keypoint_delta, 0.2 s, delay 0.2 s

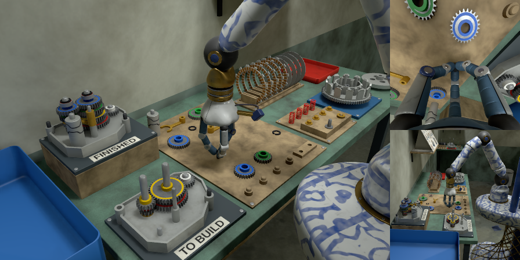R 46 486 711, -1 100 0, -75 -1 -67, 4, tips 0 -9 146, 9 4 146, -10 5 146. Base. Camera 528, -1 51 86, 100 3 0

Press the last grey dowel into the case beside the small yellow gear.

R450445454502499503496499496t500515491i479489486m521488485 B500500500
